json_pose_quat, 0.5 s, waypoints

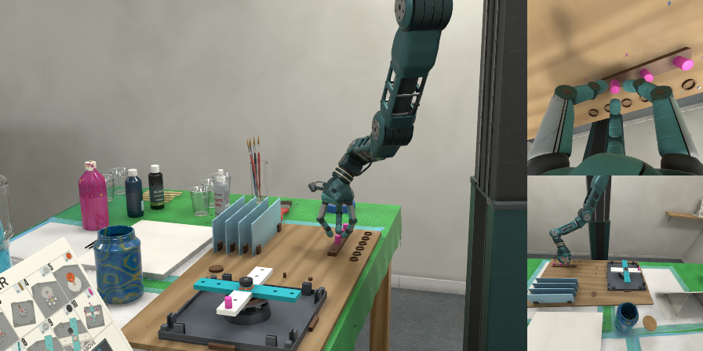R 250 -365 65, 0 0 -100, -92 -39 -1, 28, tips 0 -22 152, 20 11 153, -19 11 153. Base. Camera 333 1608 753, 6 -97 -25, -100 -6 -3
{"arm": {"position": [0.250, -0.365, 0.065], "rotation": [0.002, -0.833, 0.554, -0.001], "gripper": 0.028, "thumb": [0.000, -0.022, 0.152], "index": [0.020, 0.011, 0.153], "middle": [-0.019, 0.011, 0.153]}, "base": [0.000, 0.000, 0.000]}

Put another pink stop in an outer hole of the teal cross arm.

{"arm": {"position": [0.249, -0.365, 0.048], "rotation": [0.000, -0.830, 0.558, -0.001], "gripper": 0.029, "thumb": [0.000, -0.023, 0.152], "index": [0.020, 0.012, 0.153], "middle": [-0.019, 0.012, 0.153]}}
